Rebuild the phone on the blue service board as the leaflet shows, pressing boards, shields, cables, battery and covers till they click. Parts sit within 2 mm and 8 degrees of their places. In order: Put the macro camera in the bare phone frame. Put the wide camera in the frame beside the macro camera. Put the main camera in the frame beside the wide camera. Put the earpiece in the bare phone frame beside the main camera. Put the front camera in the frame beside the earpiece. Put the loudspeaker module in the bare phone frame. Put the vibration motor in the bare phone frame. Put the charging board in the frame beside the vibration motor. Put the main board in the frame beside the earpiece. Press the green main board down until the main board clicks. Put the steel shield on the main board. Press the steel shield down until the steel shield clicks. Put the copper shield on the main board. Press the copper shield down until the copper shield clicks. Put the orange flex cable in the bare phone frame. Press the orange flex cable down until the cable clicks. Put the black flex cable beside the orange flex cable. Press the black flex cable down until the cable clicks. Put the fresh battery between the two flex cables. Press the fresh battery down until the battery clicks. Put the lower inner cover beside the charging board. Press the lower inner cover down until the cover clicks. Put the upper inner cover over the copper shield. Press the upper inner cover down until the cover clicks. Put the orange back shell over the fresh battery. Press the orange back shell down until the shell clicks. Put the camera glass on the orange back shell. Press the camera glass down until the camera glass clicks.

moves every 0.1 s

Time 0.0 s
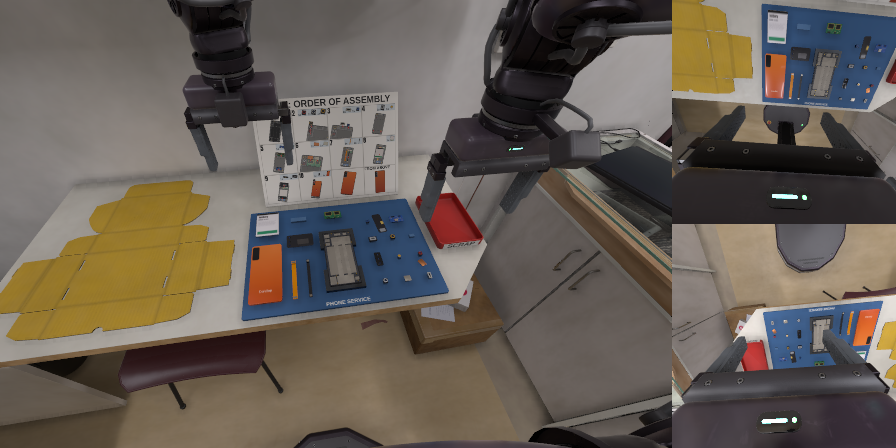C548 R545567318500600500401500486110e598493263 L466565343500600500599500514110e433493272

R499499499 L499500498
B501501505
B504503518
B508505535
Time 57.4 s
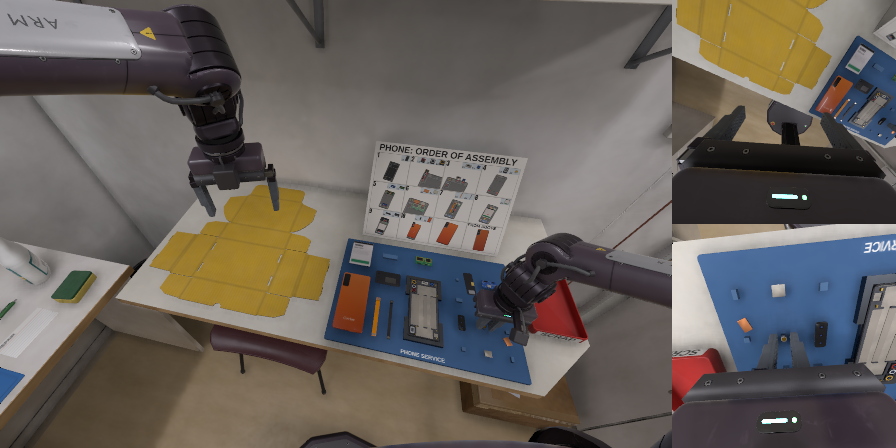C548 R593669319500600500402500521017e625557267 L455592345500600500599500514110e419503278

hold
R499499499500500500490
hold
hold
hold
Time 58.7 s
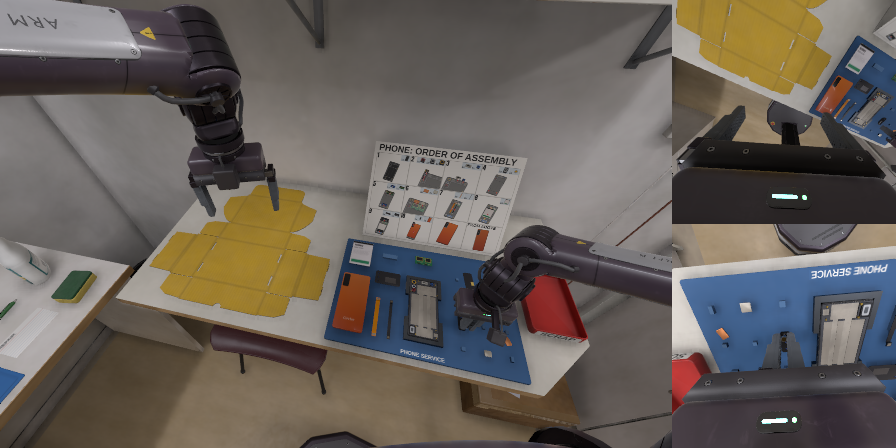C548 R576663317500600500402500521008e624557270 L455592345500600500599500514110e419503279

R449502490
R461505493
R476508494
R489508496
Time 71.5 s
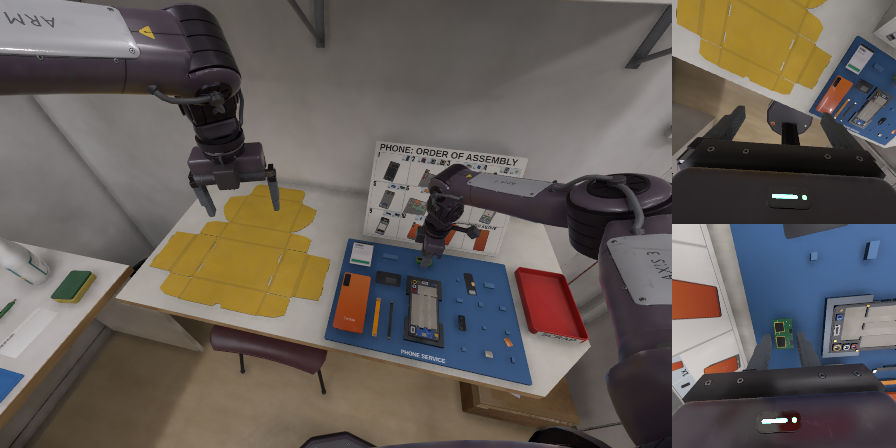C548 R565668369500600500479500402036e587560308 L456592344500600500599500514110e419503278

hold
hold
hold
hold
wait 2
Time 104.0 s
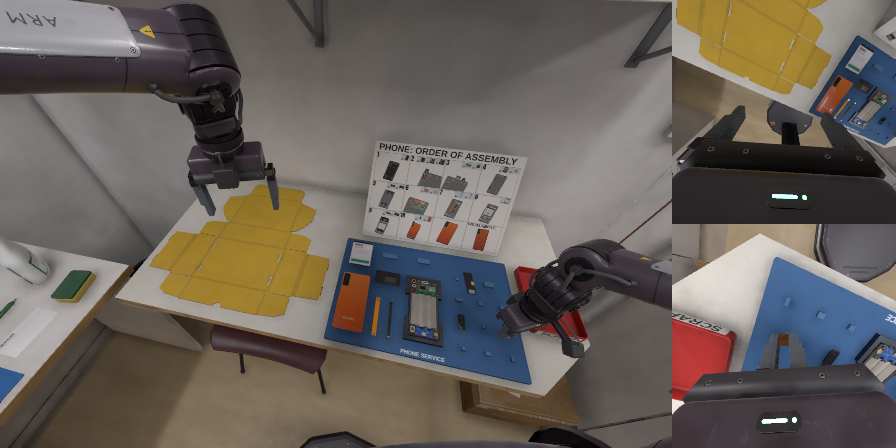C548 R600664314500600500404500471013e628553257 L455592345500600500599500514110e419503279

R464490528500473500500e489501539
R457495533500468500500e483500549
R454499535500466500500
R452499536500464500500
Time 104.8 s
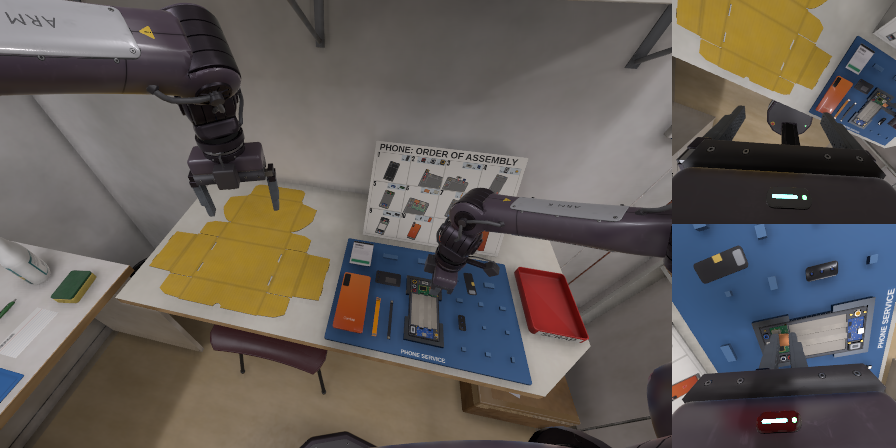C548 R563665343500600500471500404013e607556295 L456592344500600500599500514110e420503278

R481511513501487500500
R492507506501494500500
R498501500
R500499498
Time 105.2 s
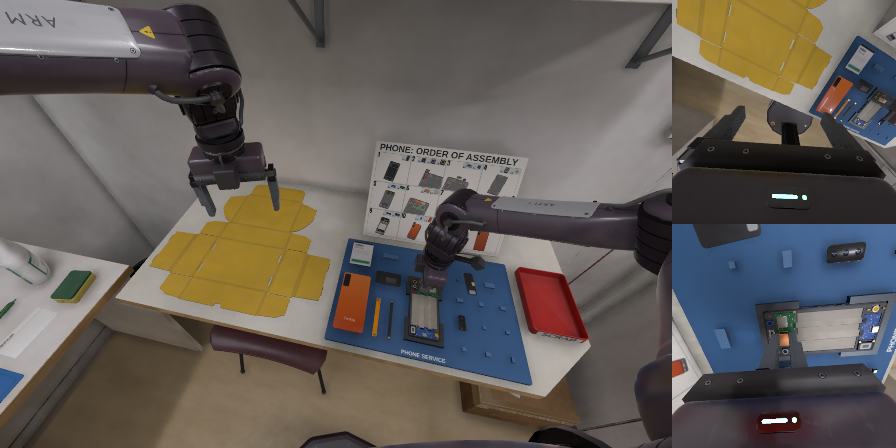C548 R560667346500600500479500402013e602557299 L456592344500600500599500514110e420503278

R500499499500500500500
hold
R499499499
hold
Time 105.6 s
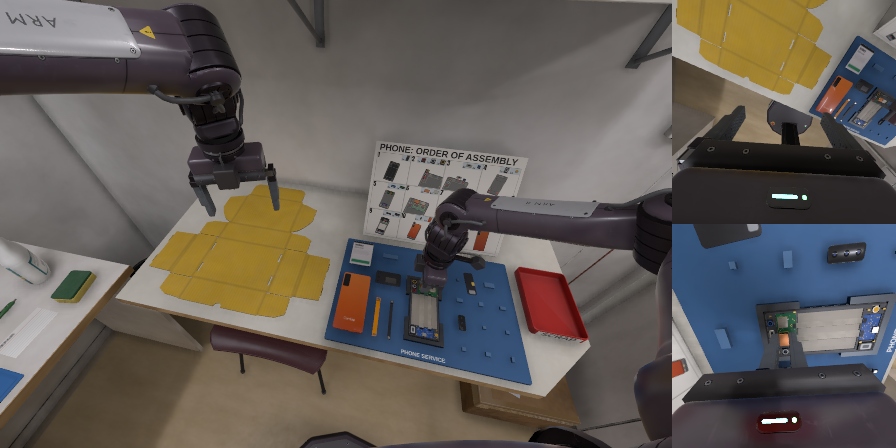C548 R560668346500600500479500402013e602557299 L456592344500600500599500514110e420503278

hold
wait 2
R499500499
hold
R499501499
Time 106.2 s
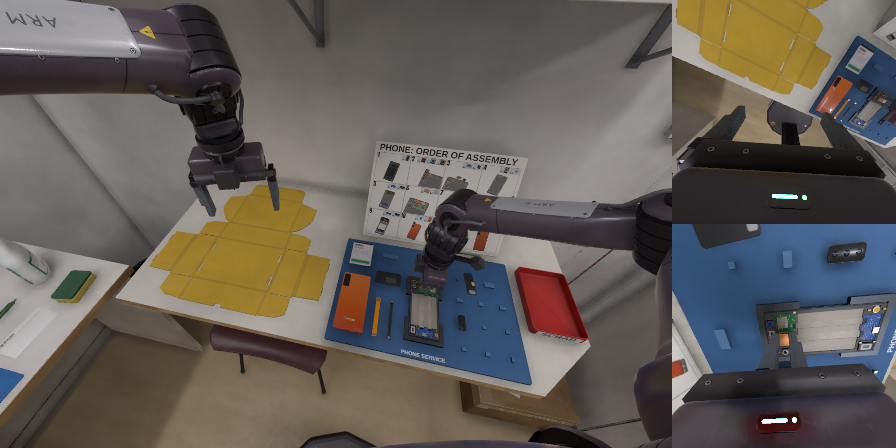C548 R560668346500600500479500402013e602558299 L456592344500600500599500514110e420503278

R500501499500501500505
hold
hold
hold
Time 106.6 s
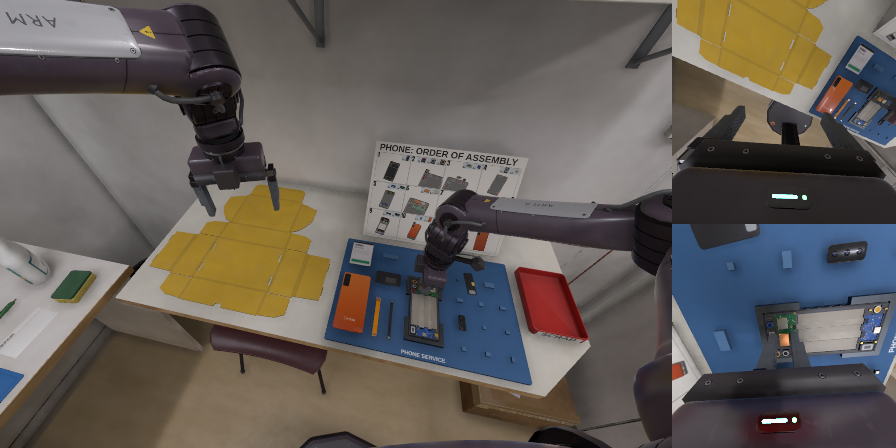C548 R560668346500600500478500402018e602558299 L456592344500600500599500514110e420503278

hold
R499497499
R499495499500499500482
hold
R499498498
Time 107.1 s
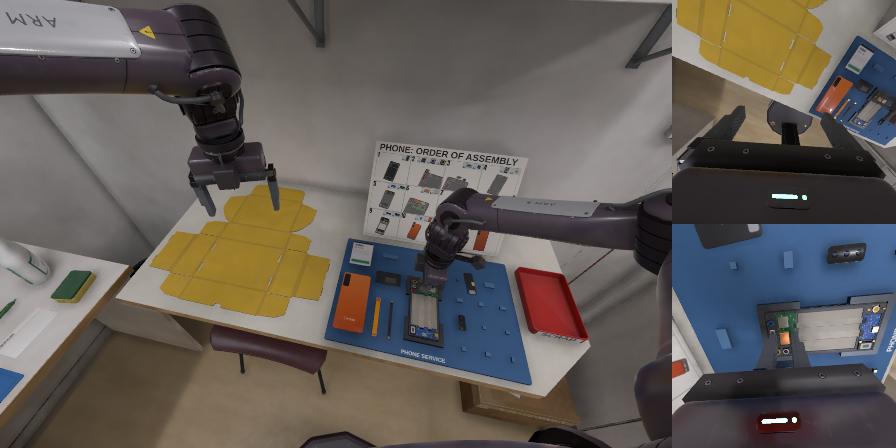C548 R560667346500600500479500402018e602557299 L456592344500600500599500514110e420503278

hold
hold
hold
hold
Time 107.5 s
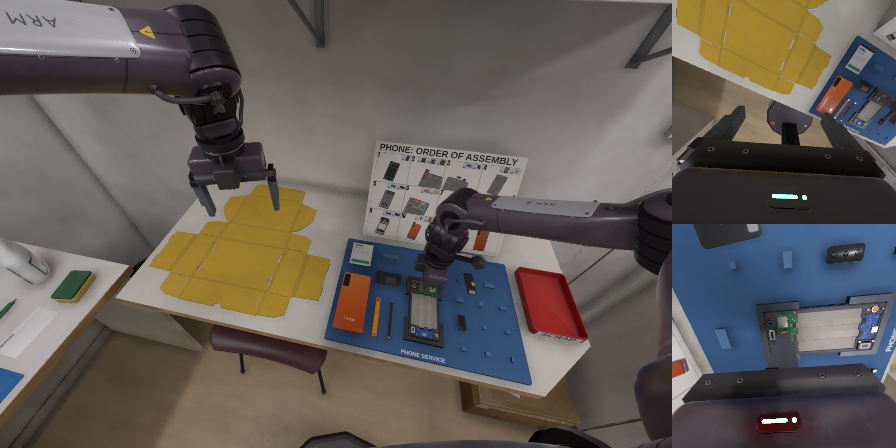C548 R560667346500600500479500402000e602557299 L456592344500600500599500514110e420503278

R499501499
R499502499
R499504499
R499506499
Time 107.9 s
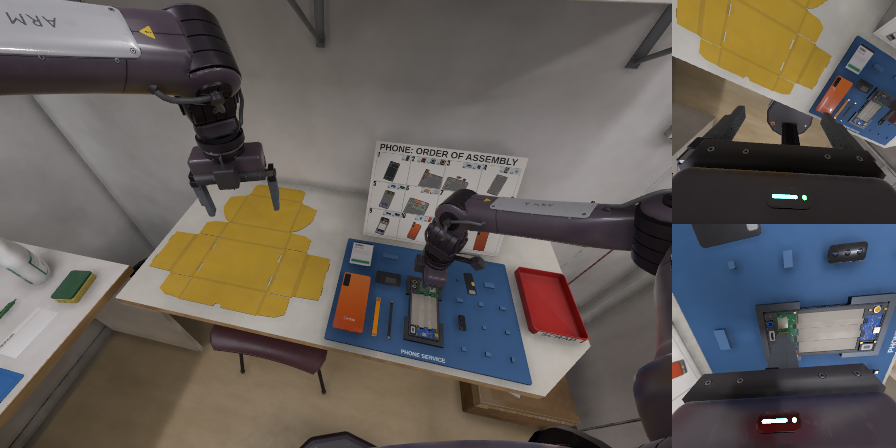C548 R560668346500600500479500402000e602558299 L456592344500600500599500514110e420503278

R499511499e492504506
R499515498
R499515499
hold
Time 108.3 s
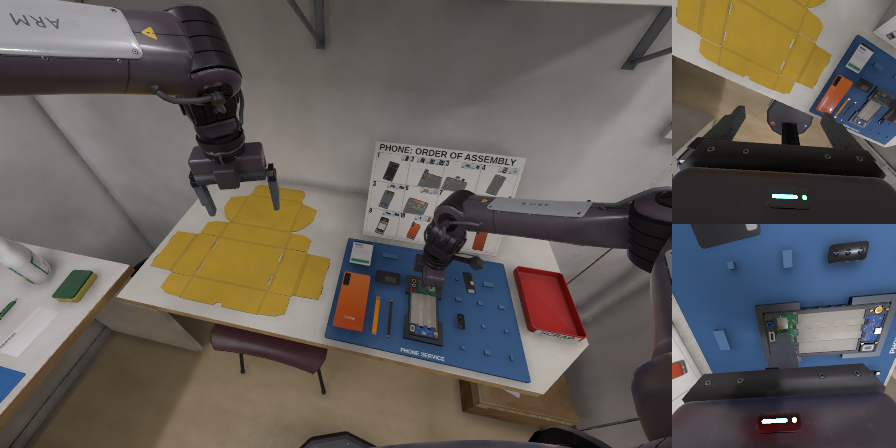C547 R560669348500600501479501402000e601558302 L456592345500600500599500514110e420503280

hold
hold
R499503499
R499491498
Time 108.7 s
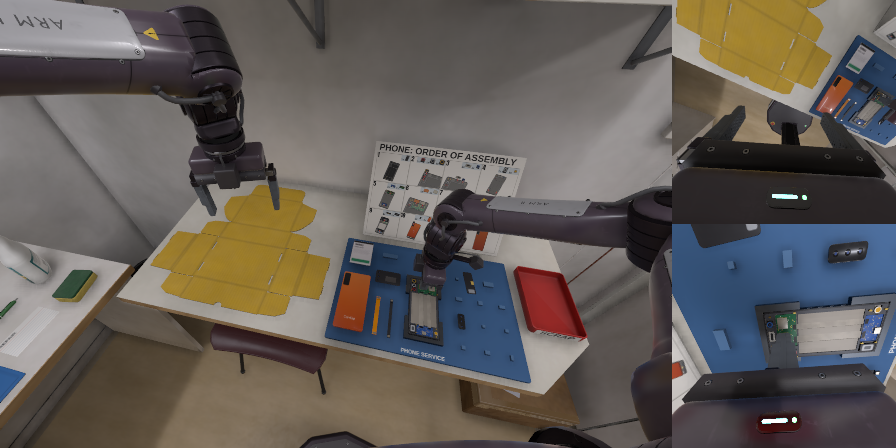C548 R560668347500600500479500402000e601557302 L456592345500600500599500514110e420503280

R495486498501495501500
R491486495501489501519
R485490491501480500500
R478494491500471500500
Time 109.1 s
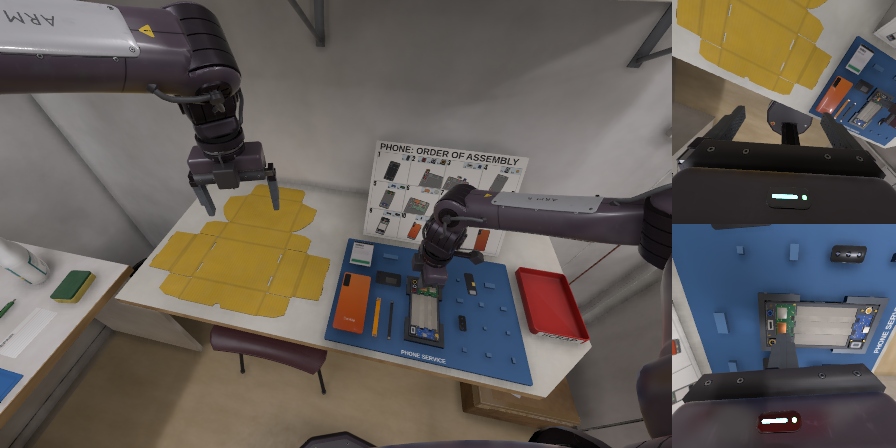C548 R556664344499600500497500400000e602555299 L456592344500600500599500514110e419503278

R474497492500465500500e483494513
R473499492500463500500e481492514
R472500491500462500500
R472499491500462500500
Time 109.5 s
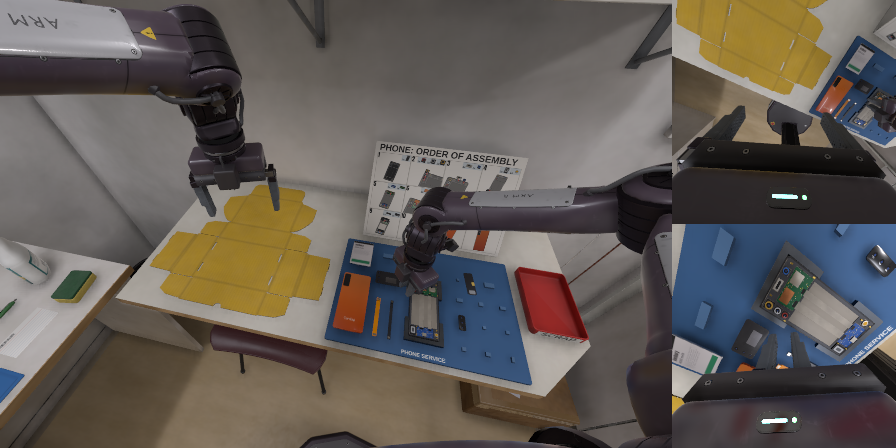C548 R545664341499600500550500414019e595552304 L456592344500600500599500514110e420503278

R473498490501462500500
R473499490501462500500
R475501491500464500500
R477504492500468500500e481505509
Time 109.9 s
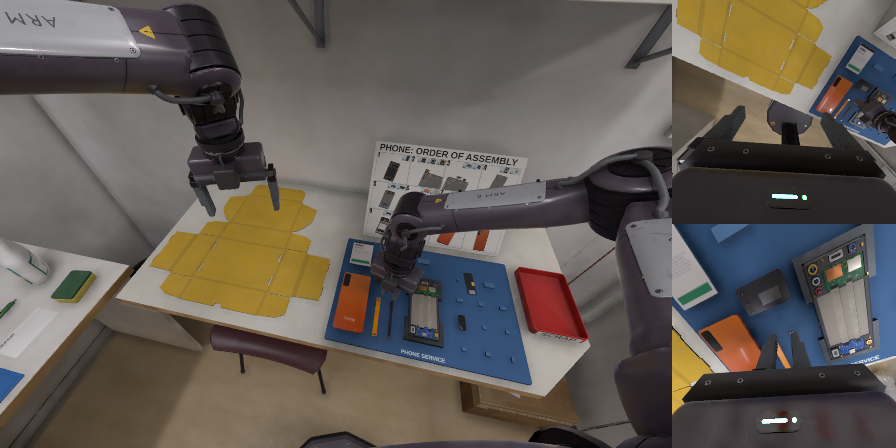C548 R533664338500600500589500455019e587551309 L456592344500600500599500514110e420503278

R483507494500477500500e486510506
R489509496500485500500e489507504
R495505498500493500500
R499501498500498500500
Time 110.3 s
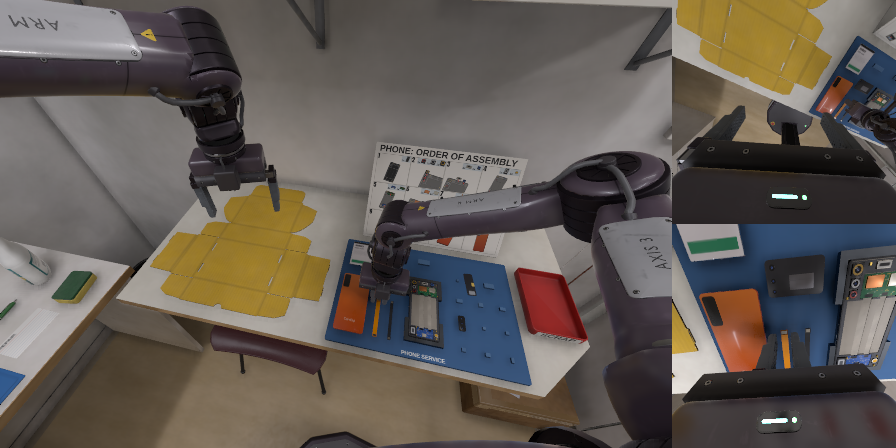C548 R528668336500600500598500479019e582554311 L456593344500600500599500514110e420503278

hold
hold
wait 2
R500500499
R501500499
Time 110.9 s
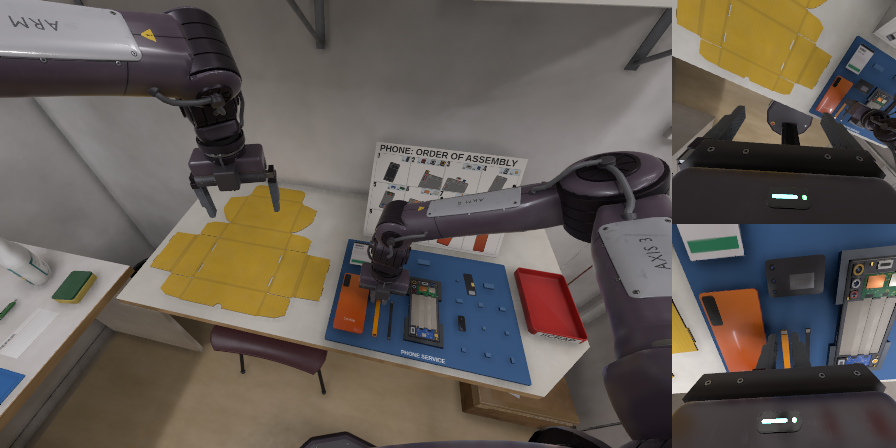C548 R528668336500600500598500480019e583554311 L456593344500600500599500514110e420503278

hold
hold
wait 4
R500502500
R500505500
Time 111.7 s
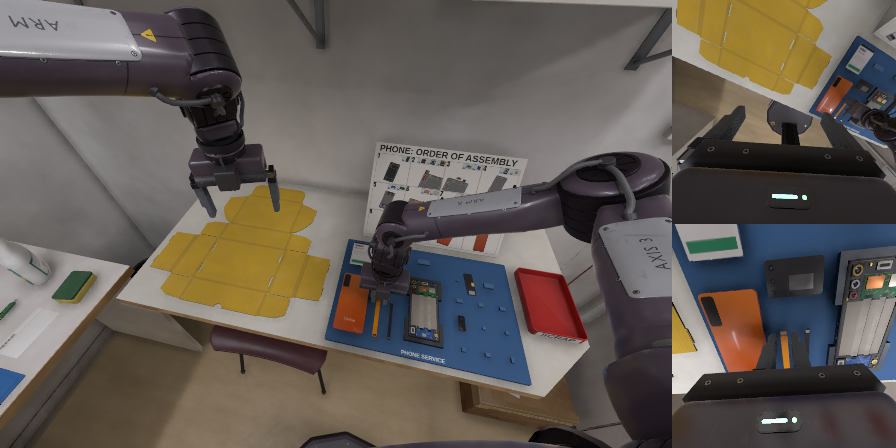C548 R528668336500600500598500479019e583554311 L456593344500600500599500514110e420503278

R500505499
R499503499
R499501499501500500500
hold
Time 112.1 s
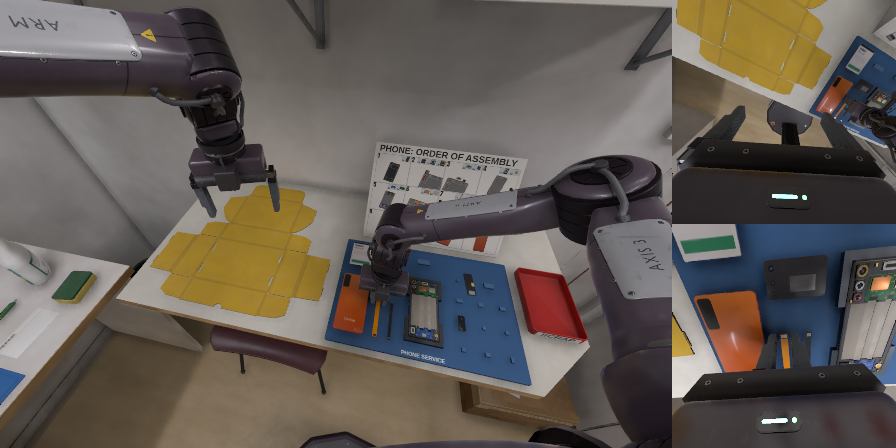C548 R528670336500600500598500479019e582555311 L456593344500600500599500514110e420503278

hold
R500500499500500500490
hold
R500499499
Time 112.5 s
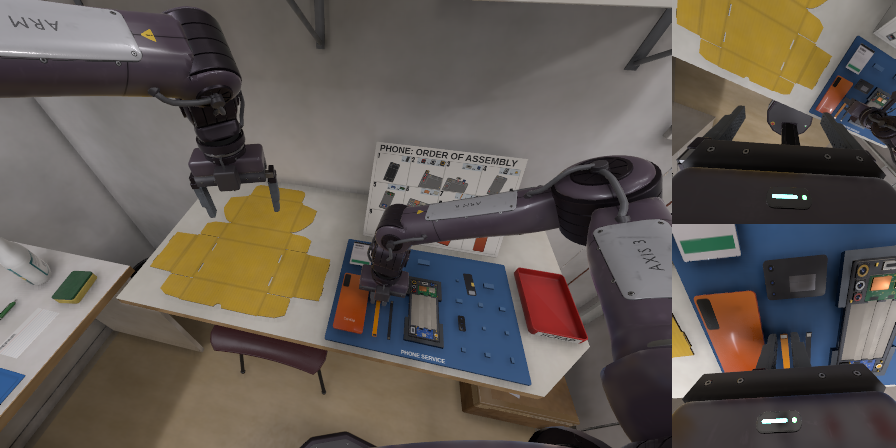C548 R528670336500600500598500479018e582555311 L456593344500600500599500514110e420503278

hold
R500498499
R500495499
R501491499500500500497
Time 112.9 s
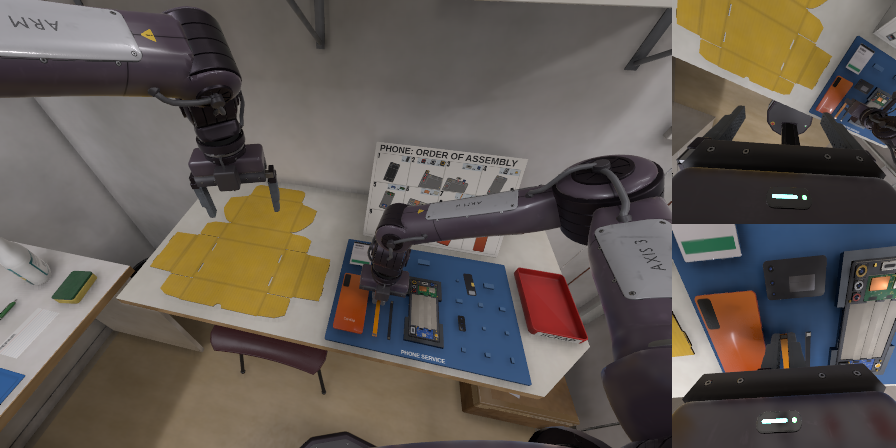C548 R528670336500600500598500479010e582555311 L456593344500600500599500514110e420503278

R507488500500500500507
R517487501
R532490503
R545494504e531501484
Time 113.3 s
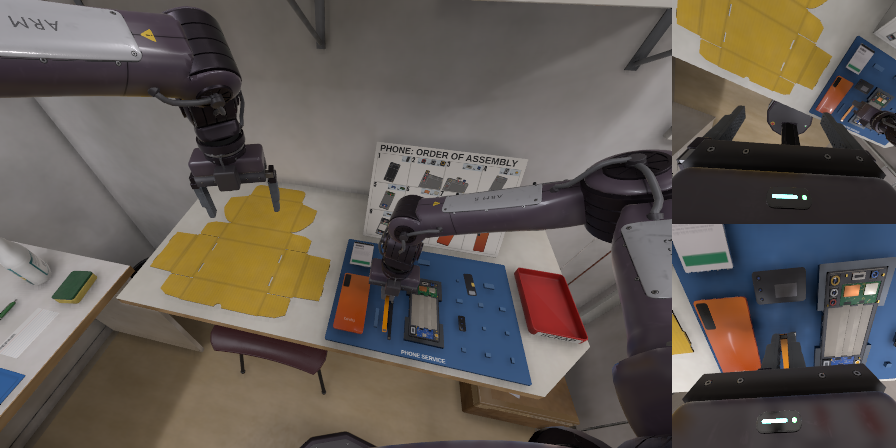C548 R536665338500600500598500479010e590552308 L456593344500600500599500514110e420503278

R549499505
R548503505
R536507504
R522510502
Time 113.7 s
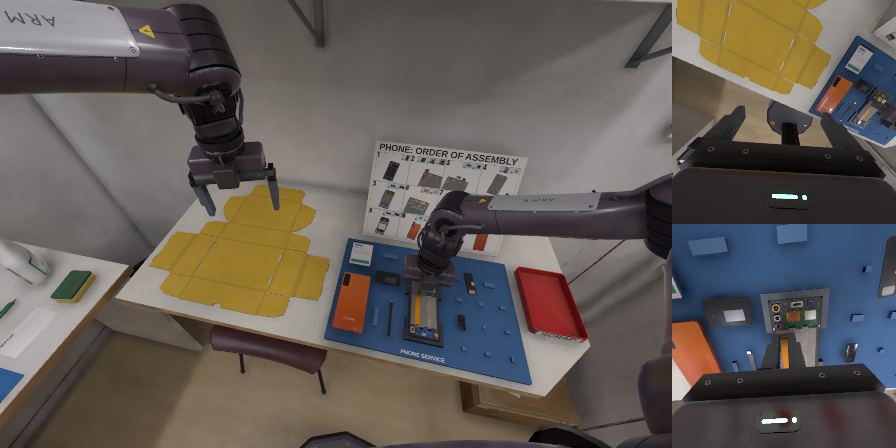C548 R555665340499600500598501479010e601552300 L456592344500600500599500514110e419503278

R510507500e502507498
hold
R499499499
hold
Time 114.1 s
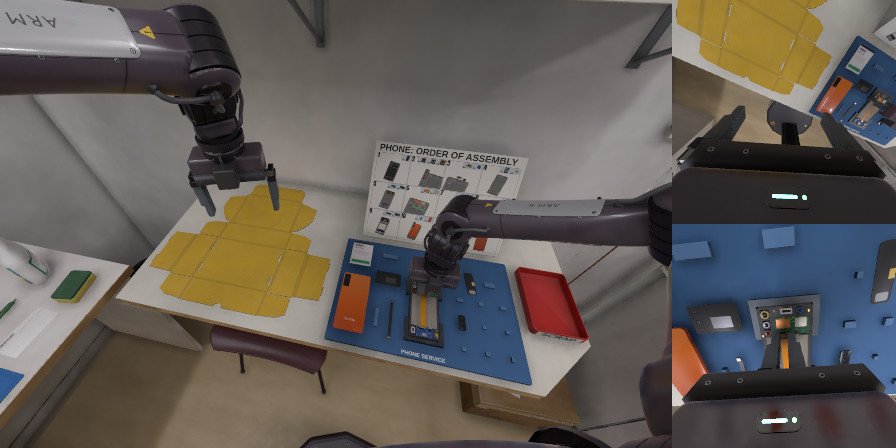C548 R558667341500600500598500479010e602553299 L456592344500600500599500514110e420503278

hold
hold
hold
R498499499
hold
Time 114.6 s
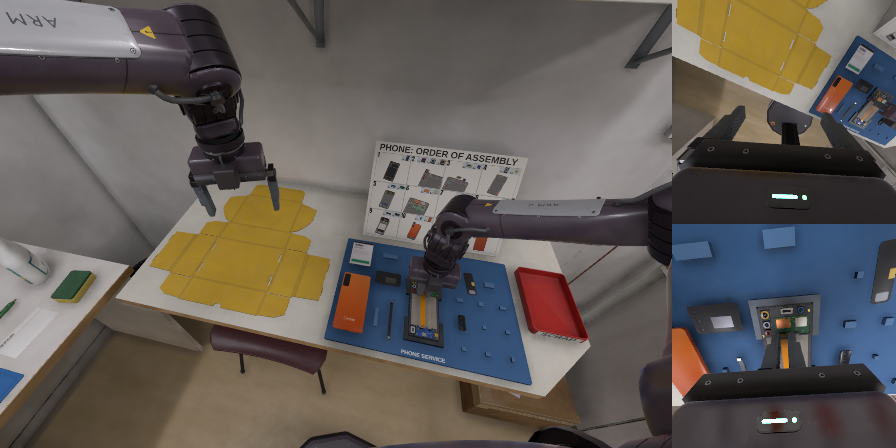C548 R558667341500600500598500479010e602553299 L456592344500600500599500514110e420503278

hold
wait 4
R499500499
R499502499
R499503499
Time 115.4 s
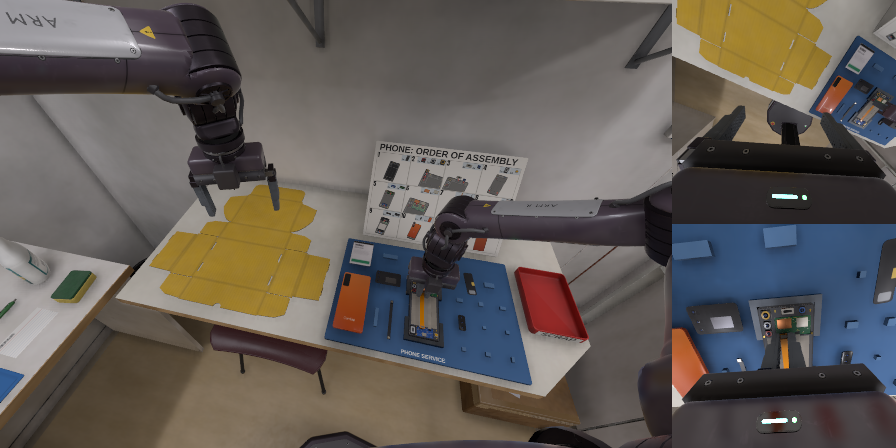C548 R558668341500600500598500479010e602554299 L456592344500600500599500514110e420503278

R499501499500500500510
R499500499500500500503
R499499499
R500497499
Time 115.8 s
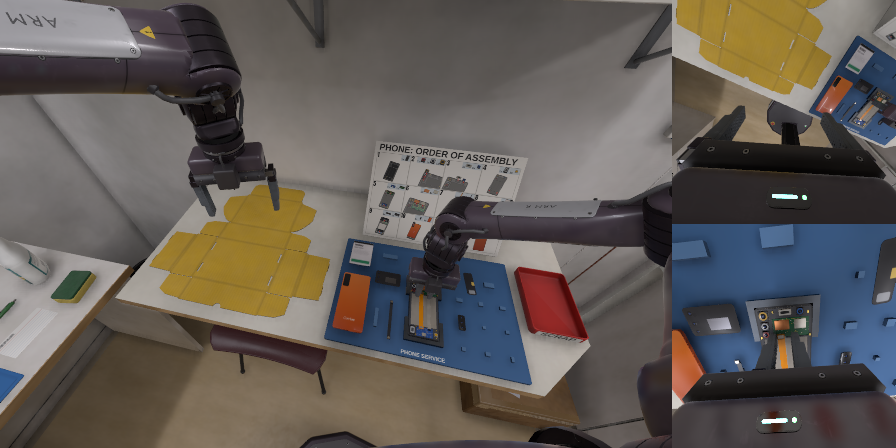C548 R558668341500600500598500479020e602554300 L456592344500600500599500514110e419503278

R496495498500499500480
R495495489
R495498479
R495499475
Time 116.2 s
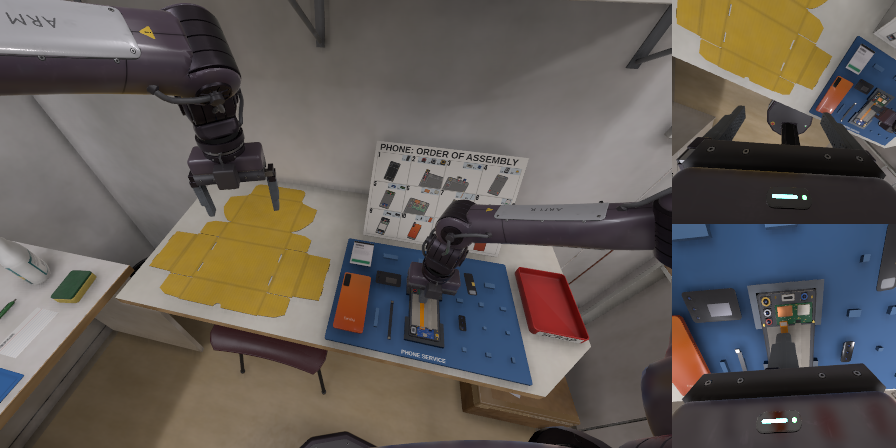C548 R557667335500600500598500480000e604553298 L456592344500600500599500514110e420503278

R495500476
R497502485
R499505494
R499507499
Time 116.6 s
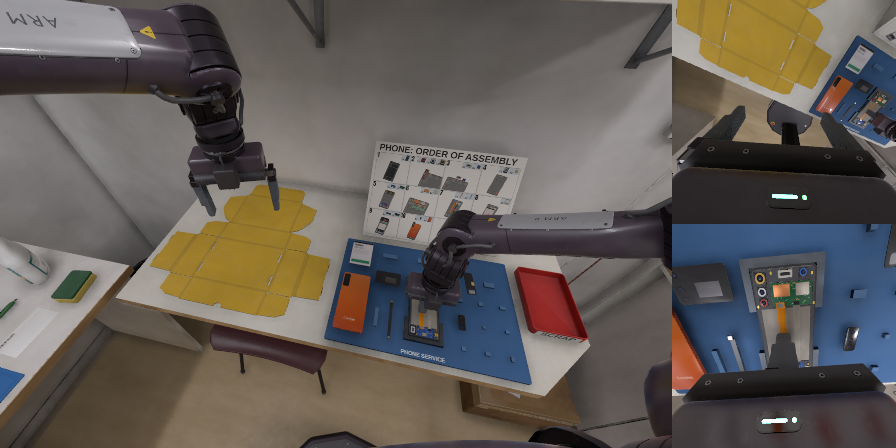C548 R556669330500600500598500480000e605554297 L456592345500600500599500514110e420503278

R499508500
R499510499
R499515499
R499516499
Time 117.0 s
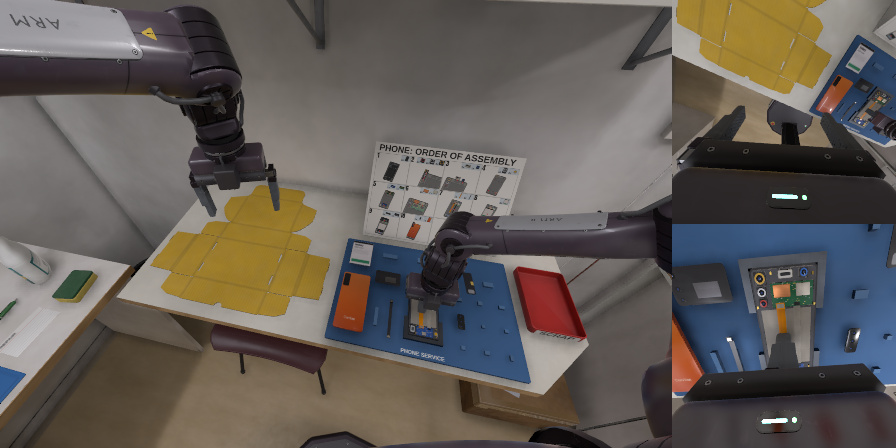C547 R556670332500600501598500480000e605555299 L456592345500600500599500514110e420503280

hold
hold
hold
R500503499
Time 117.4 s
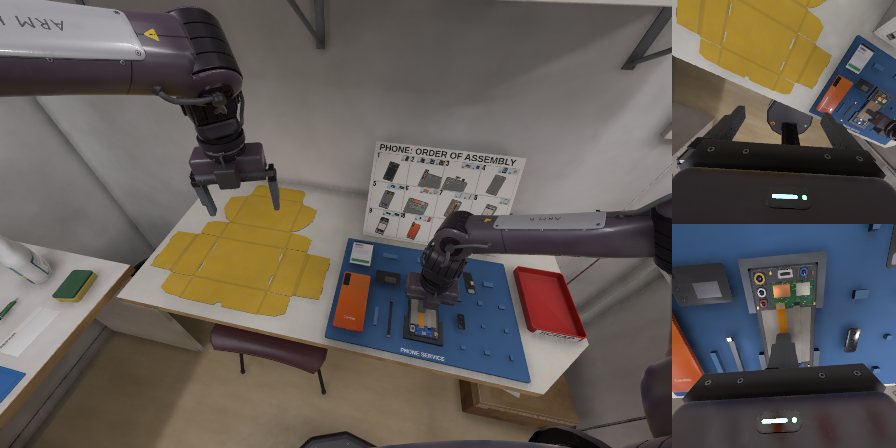C547 R556670332501600500598499480000e604555299 L456592346500600500599500514110e420503281

R498491499
R491485501
R482485501501501500516
R468490503e478497518
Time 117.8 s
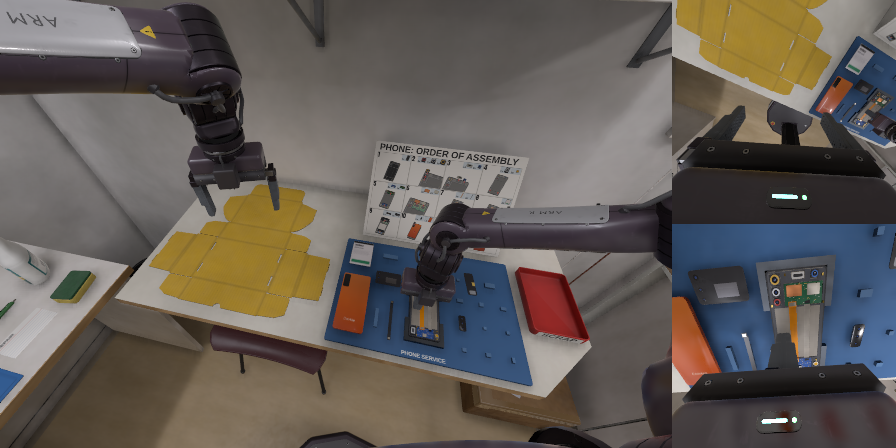C548 R550665331500600500598500479000e603554298 L455592344500600500599500514110e419503278

R457496506e468501524
R463504507e469505521
R476509505
R489506502
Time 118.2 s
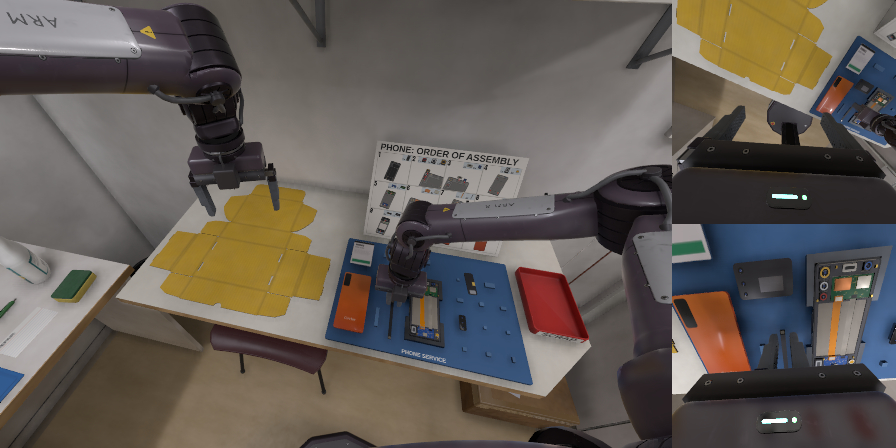C548 R537667334500600500598500479016e593555306 L456592344500600500599500514110e420503278

hold
hold
hold
hold
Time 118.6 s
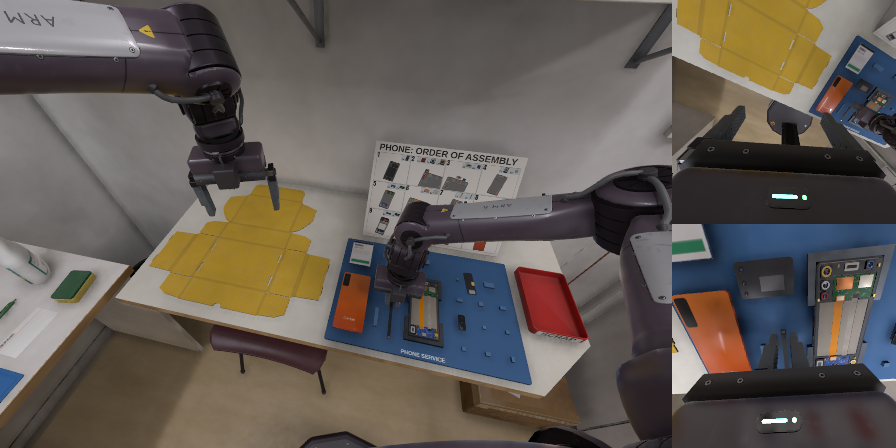C548 R536667334500600500598500479016e591555307 L456592344500600500599500514110e419503278

hold
hold
hold
hold
hold
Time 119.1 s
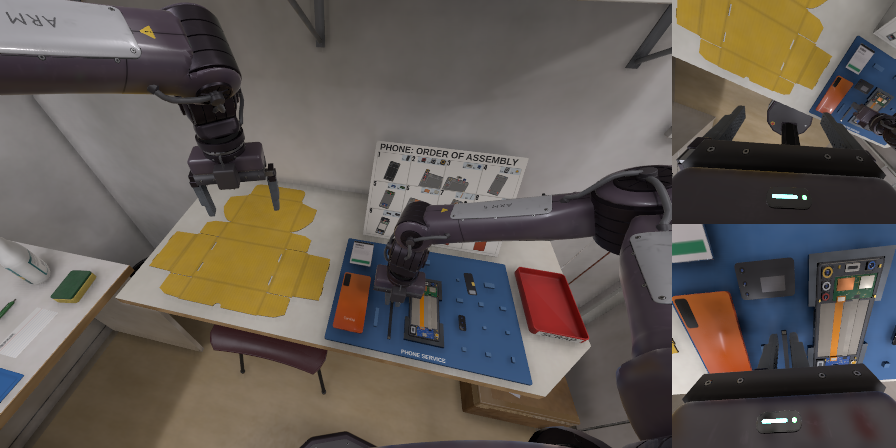C548 R537667334500600500598500479016e592555306 L456592344500600500599500514110e420503278

hold
hold
R500499499
hold
hold
hold
R500500499
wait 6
